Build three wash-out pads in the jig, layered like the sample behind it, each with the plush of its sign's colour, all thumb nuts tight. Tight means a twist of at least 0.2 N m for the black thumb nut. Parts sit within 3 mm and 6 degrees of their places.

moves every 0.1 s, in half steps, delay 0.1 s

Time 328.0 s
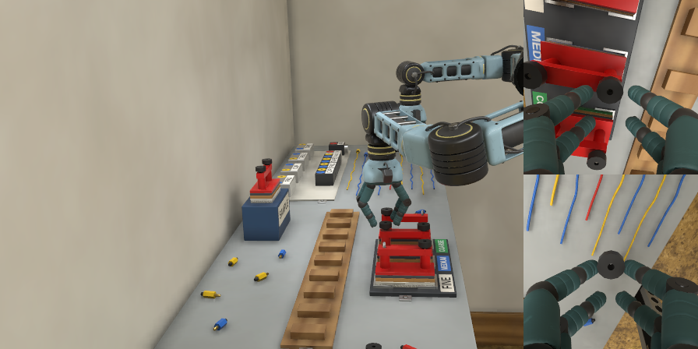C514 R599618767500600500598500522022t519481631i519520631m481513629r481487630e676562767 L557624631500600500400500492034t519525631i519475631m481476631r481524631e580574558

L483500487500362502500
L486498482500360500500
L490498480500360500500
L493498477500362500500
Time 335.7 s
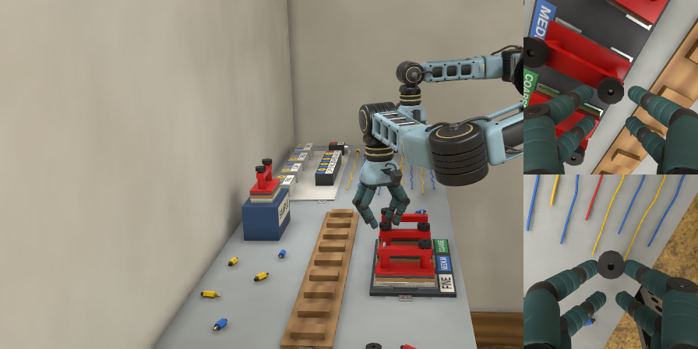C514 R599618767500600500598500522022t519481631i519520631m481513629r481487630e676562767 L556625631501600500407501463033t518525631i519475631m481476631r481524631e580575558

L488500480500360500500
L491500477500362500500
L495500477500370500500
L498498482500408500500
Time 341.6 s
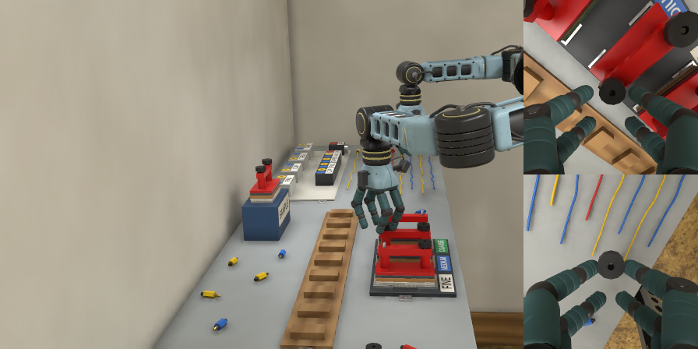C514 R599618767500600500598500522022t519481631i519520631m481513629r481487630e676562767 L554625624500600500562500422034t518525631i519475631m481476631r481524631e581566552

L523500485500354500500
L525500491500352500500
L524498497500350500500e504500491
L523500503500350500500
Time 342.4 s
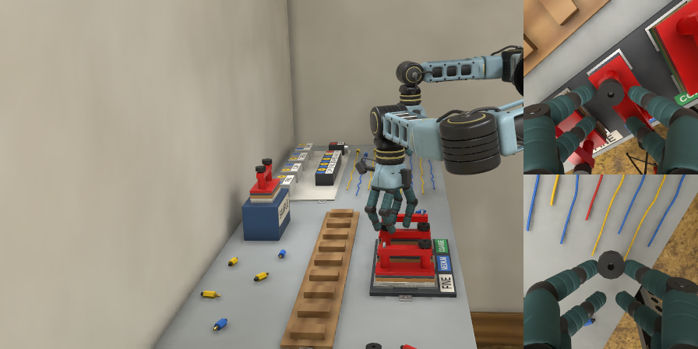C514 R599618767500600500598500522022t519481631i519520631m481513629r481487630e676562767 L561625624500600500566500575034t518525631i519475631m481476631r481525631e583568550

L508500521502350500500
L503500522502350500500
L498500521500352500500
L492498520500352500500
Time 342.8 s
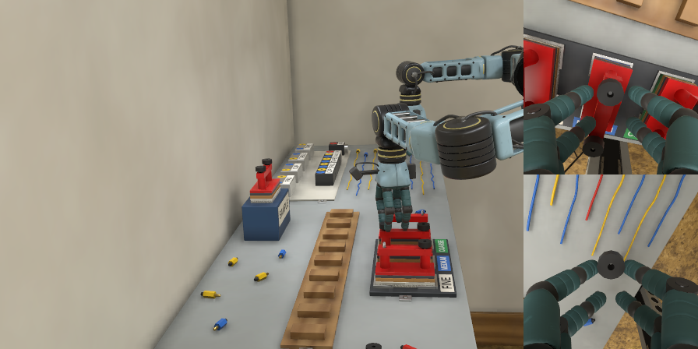C514 R599618767500600500598500522022t519481631i519520631m481513629r481487630e676562767 L562625627500600500482500598034t518525631i519475631m481476631r481525631e582571553

L489500517500350500500
L484500513500350502500e492508522
L482500510500350502500e493504518
L478498505500352500500
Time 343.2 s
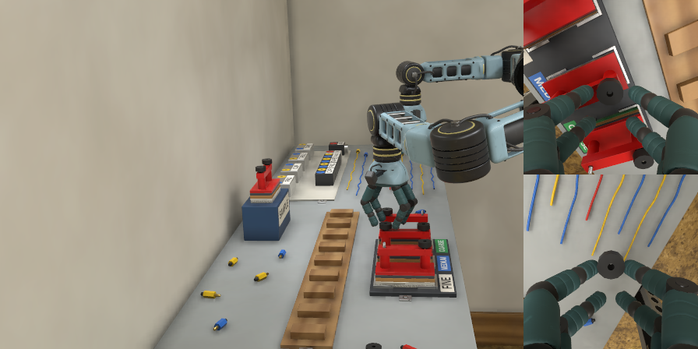C514 R599618767500600500598500522022t519481631i519520631m481513629r481487630e676562767 L560625631500600500412500548034t518525631i519475631m481476631r481525631e580573556

L477498499500352500500
L478498494500352500500
L481500490500350500500
L485500485500350502500
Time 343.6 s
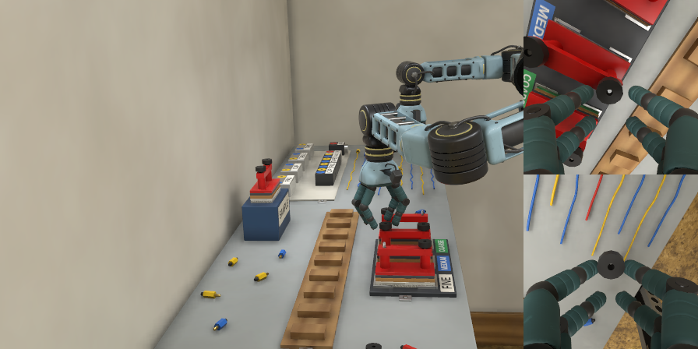C514 R599618767500600500598500522022t519481631i519520631m481513629r481487630e676562767 L555625631500600500408500462034t518525631i519475631m481476631r481525631e580574558

L486500481500350502500
L491500475500352500500
L493498475500360500500
L498500482500400500500
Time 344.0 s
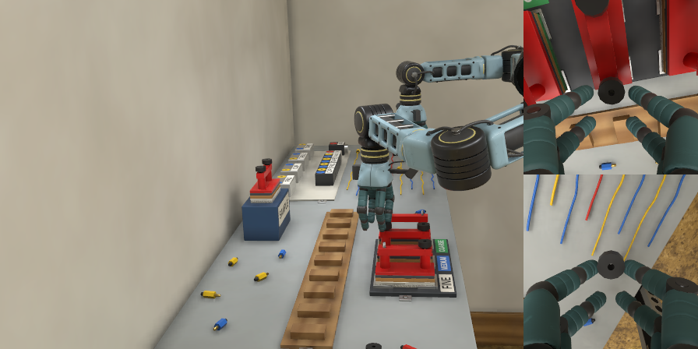C514 R599618767500600500598500522022t519481631i519520631m481513629r481487630e676562767 L553625628500600500472500404034t518525631i519475631m481476631r481525631e581576557

hold
hold
L502498498
L502498498500500500500
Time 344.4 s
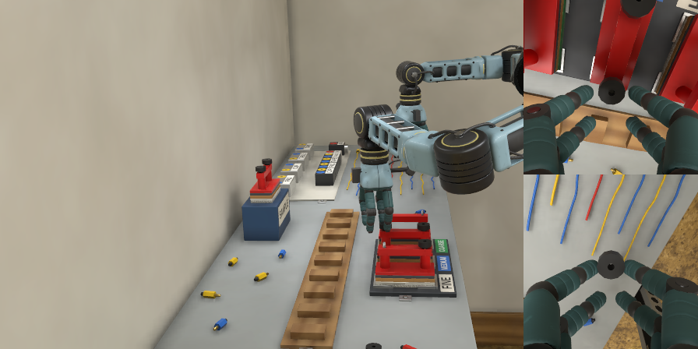C514 R599618767500600500598500522022t519481631i519520631m481513629r481487630e676562767 L553625626500600500504500400034t518525631i519475631m481476631r481525631e582577556

hold
Lt500495500i500505500m500504500r500496500
L502500498
Lt500495500i500505500m500504500r500496500
Lt500495500i500505500m500504500r500496500
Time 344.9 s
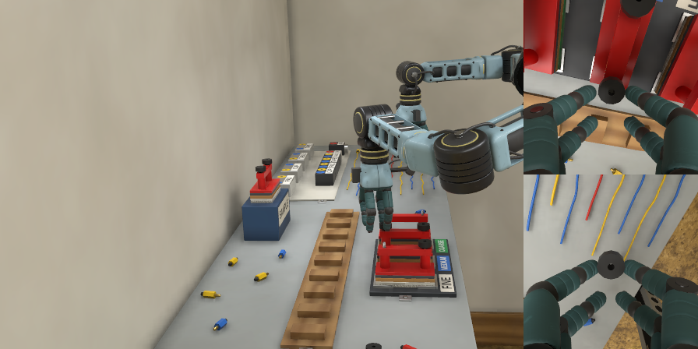C514 R599618767500600500598500522022t519481631i519520631m481513629r481487630e676562767 L553625626500600500505500400026t518521631i519479631m481479631r481522631e582577556

L504500497t500499500i500501500m500500501r500499500
Lt500491497i500513495m500512496r500488496
L502502500502508500500t500481491i500528486m500526487r500474487
L503502505502550500500t500475487i500537478m500535479r500465480
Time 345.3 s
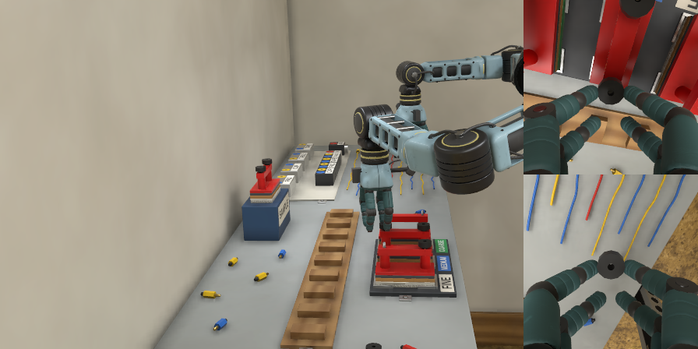C514 R599618767500600500598500522022t519481631i519520631m481513629r481487630e676562767 L553625626500600500504500400022t518519631i519481631m481485630r481516630e582577556

L505500513502598500500t500477489i500534481m500524485r500476486
L510498518500632502500t500479491i500533483m500517491r500483491e490484512
L514498519500646502500t500480492i500531484m500515492r500485492
L520498516500648502500t500481492i500530485m500514493r500486493
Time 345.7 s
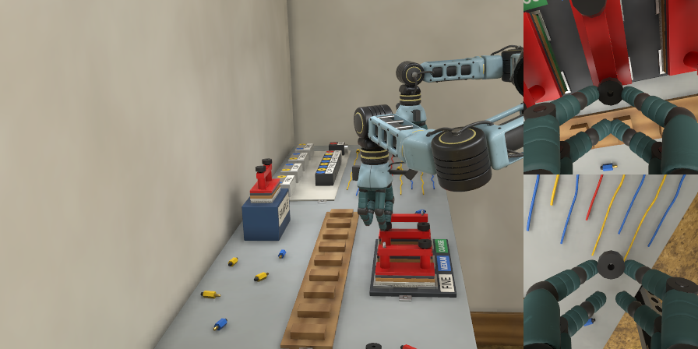C514 R599618767500600500598500522022t519481631i519520631m481513629r481487630e676562767 L553625629500600500451500413019t518517630i519482630m481495625r481505625e581576557

L521500512500650500500t500482493i500529487m500513494r500487494
L524500505500650500500t500483494i500527488m500511495r500489495
L525500501500650500500t500484494i500526489m500510495r500490495
L525500495500648500500t500485495i500524490m500509496r500492496
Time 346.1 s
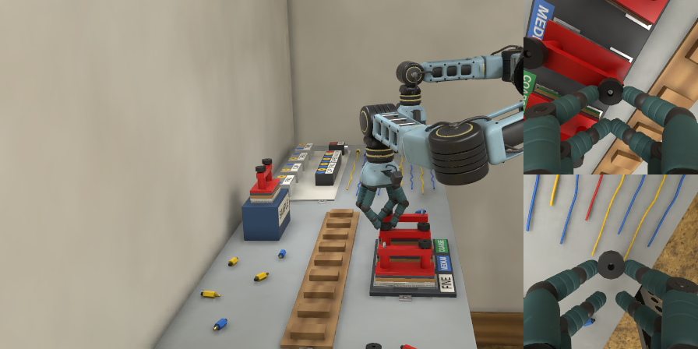C514 R599618767500600500598500522022t519481631i519520631m481513629r481487630e676562767 L557625631500600500401500484019t518518630i519482631m481495626r481506626e580574558

L525500491500648500500t500487495i500521491m500506497r500494497
L521500485500648500500t500488496i500520492m500504498r500496498
L519500482500650500500t500489497i500518494m500503499r500497499
L514500477500650502500t500490497i500517494m500502499r500498499
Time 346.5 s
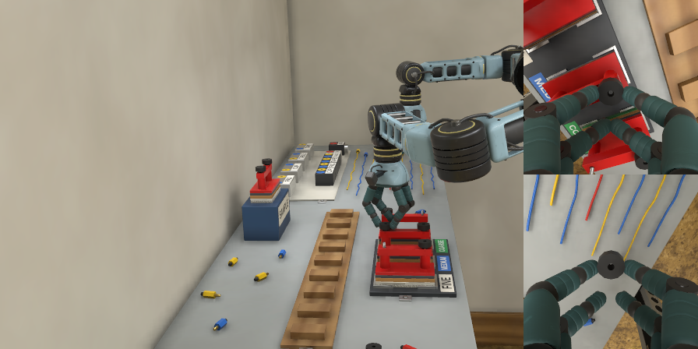C514 R599618767500600500598500522022t519481631i519520631m481513629r481487630e676562767 L561625630500600500426500567020t518518630i519482631m481494627r481506627e580572556

L509500476500650500500i500516494
L504500473500650500500t500491498i500515495m500501500r500499500
L501500473500650500500t500492497i500514495m500499500r500501500
L495500475500648500500t500493498i500513496r500502501e507484482
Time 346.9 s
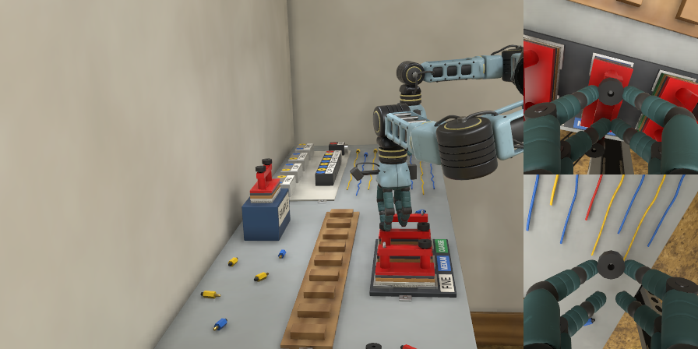C514 R599618767500600500598500522022t519481631i519520631m481513629r481487630e676562767 L562625626500600500506500600021t518519631i519482631m481493627r481507627e582571553

L489500478500648500500i500511497m500497501r500503501e505484485
L484500481500648500500t500493498e502484491
L480500484500650500500t500492498i500513496m500499500r500501500
L479502488500650500500i500513495m500501499r500499499
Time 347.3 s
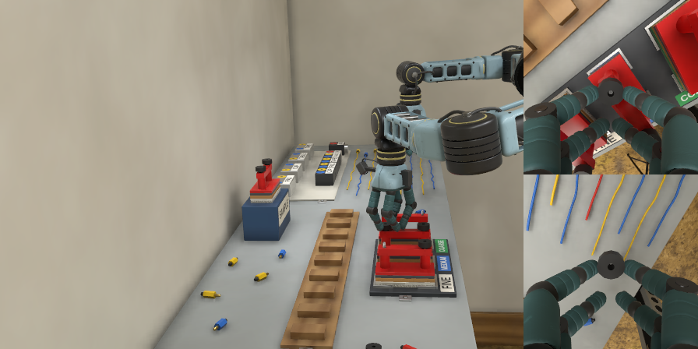C514 R599618767500600500598500522022t519481631i519520631m481513629r481487630e676562767 L560625623500600500581500558021t518519631i519481631m481491628r481509628e583568550

L478502494500650500500
L478500501500650500500m500501500r500499500
L478500505500650500500
L480500510500650500500t501491497i500514495m500501500r500498500
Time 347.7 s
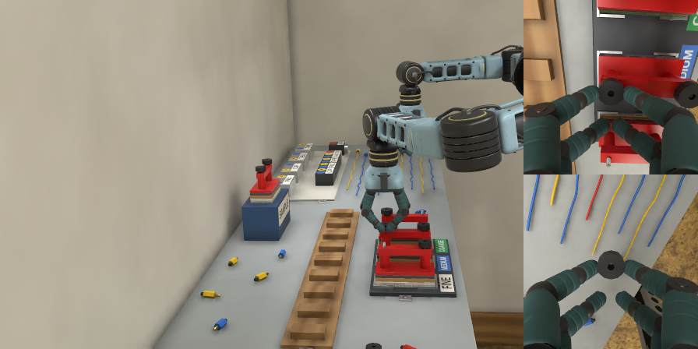C514 R599618767500600500598500522022t519481631i519520631m481513629r481487630e675562767 L556625622500600500596500473021t518519631i519482631m481492627r481509627e583567550

L484500513500642502500
L490500510500600502500i499513496r500499500
L497500505500552502500t500492497i499512496m500499500r500501500
Lt500493498r500502501
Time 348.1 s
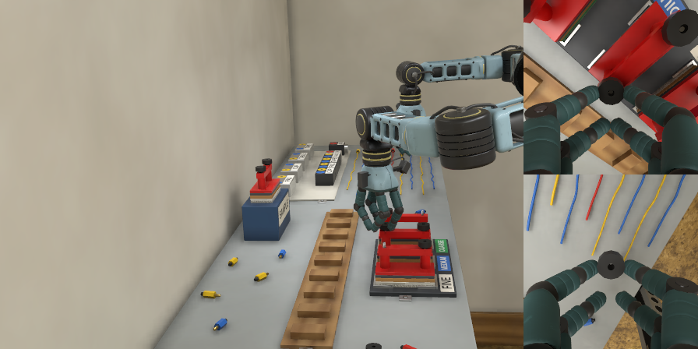C514 R599618767500600500598500522022t519481631i519520631m481513629r481487630e676562767 L553625624500600500552500415021t519519631i519482631m481492627r481508627e581566552

Li500511496
Lt500492498i500513496m500501500r500500499
Lt500493498i500511496r500499499
Lt500498500i500504499m500501500r500499500
Lt500501500i500499500m500498500r500501501
Lt500503500i500497500m500496500r500504501
Lt500505500i500495500m500494501r500506501
Lt500506500i500494500m500489502r500512502
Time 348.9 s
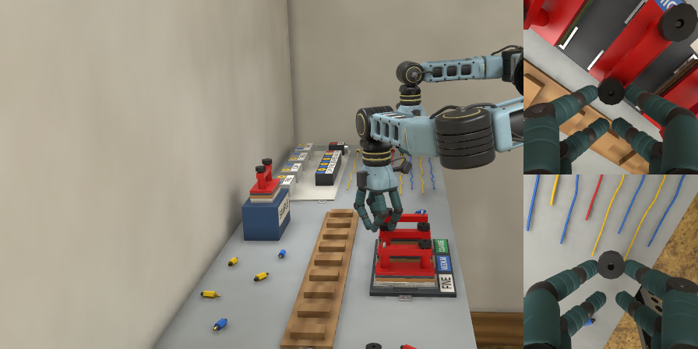C514 R599618767500600500598500522022t519481631i519520631m481513629r481487630e676562767 L553625624500600500550500413025t519521631i519480631m481490627r481510628e581566552

L502498498t500503500i500496500m500488503r500512502
Lm500490503r500510502
Lm500493502
L502498498m500496501r500504501
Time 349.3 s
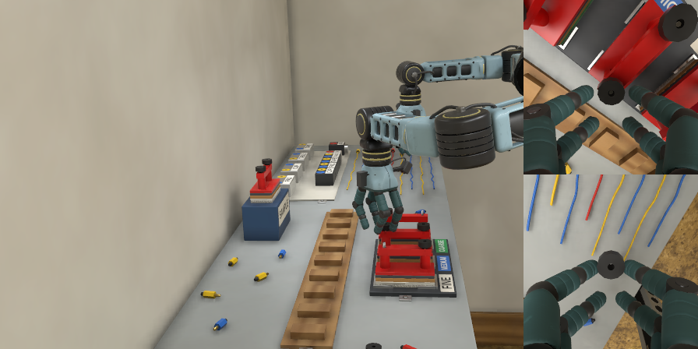C514 R599618767500600500598500522022t519481631i519520631m481513629r481487630e676562767 L553625624500600500550500413034t519525631i519475631m481479630r481522630e581566552

L504498497500492500500
L507498492500452500500m500498500
L512498487500406500500
L517498484500370500500e507500486
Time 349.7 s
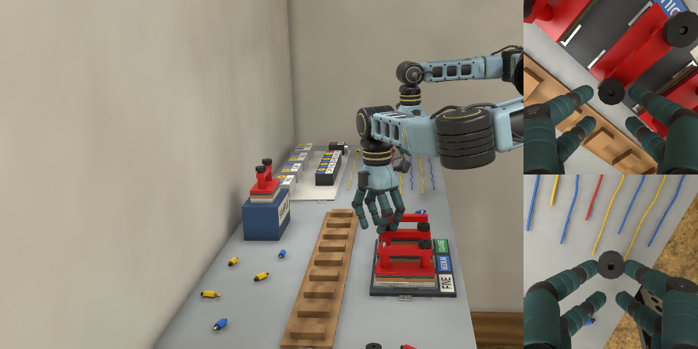C514 R599618767500600500598500522022t519481631i519520631m481513629r481487630e676562767 L554625624500600500562500421034t519525631i519475631m481476631r481524631e581566552

L521500485500358500500e507498486
L525500491500354500500
L526500497502354500500
L525500501502354500500
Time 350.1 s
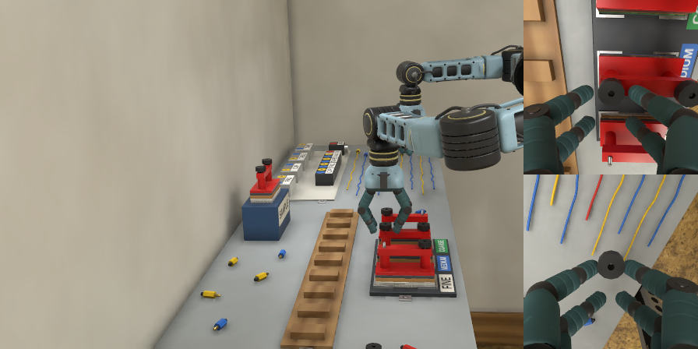C514 R599618767500600500598500522022t519481631i519520631m481513629r481487630e676562767 L557625622500600500600500493034t519525631i519475631m481475631r481524631e583566550

L522498506500354500500
L520498510500354500500
L517500515500354500500
L514500518502354500500
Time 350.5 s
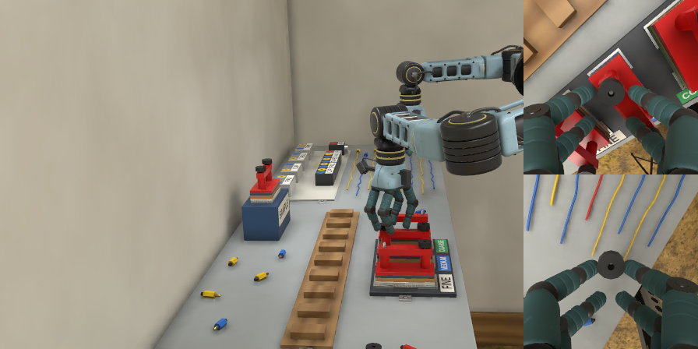C514 R599618767500600500598500522022t519481631i519520631m481513629r481487630e676562767 L561625623500600500569500572034t519525631i519475631m481475631r481524631e583568550

L510500520502354500500e492506518
L505500522502354500500
L498498521500354500500
L494498520500354500500
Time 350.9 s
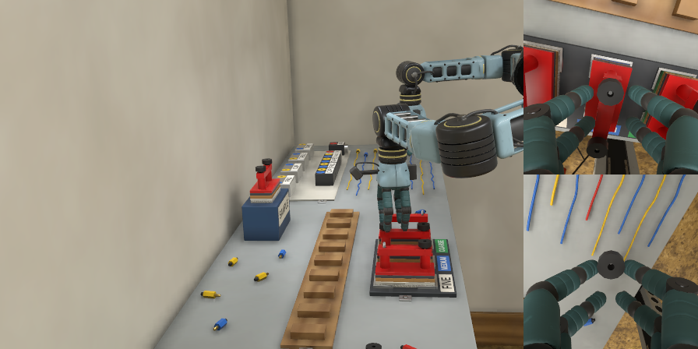C514 R599618767500600500598500522022t519481631i519520631m481513629r481487630e676562767 L562625627500600500489500599034t519525631i519475631m481475631r481524631e582570552

L492498518500356500500
L486500513500356500500
L484500510500354500500
L481500506500354500500
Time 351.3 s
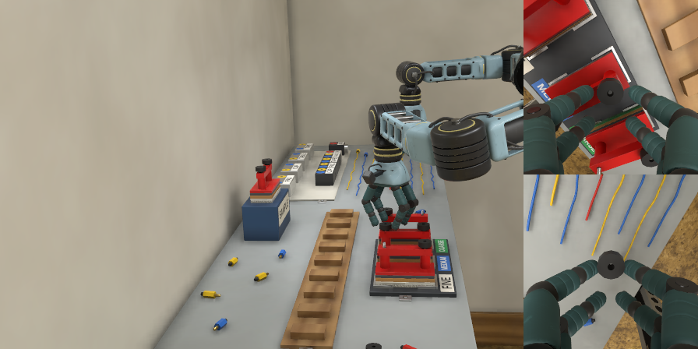C514 R599618767500600500598500522022t519481631i519520631m481513629r481487630e676562767 L560625630500600500417500556034t519525631i519475631m481475631r481524631e580572556

L480498502500354500500
L479500496500354500500e499504504
L480500492500354502500
L481500488500356502500
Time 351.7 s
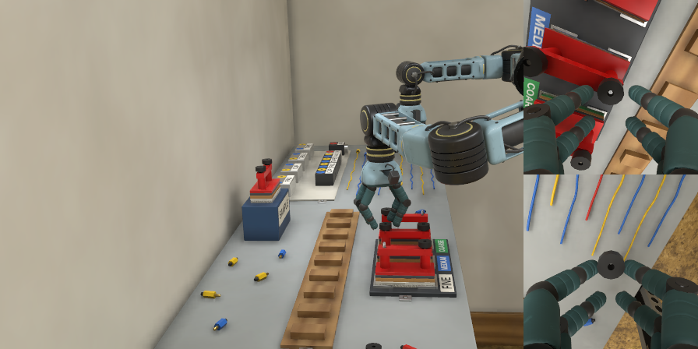C514 R599618767500600500598500522022t519481631i519520631m481513629r481487630e676562767 L556625631500600500404500472034t519525631i519475631m481475631r481524631e580574558

L484498483500356500500
L487498478502354500500
L491498477502362500500
L496500482500402500500
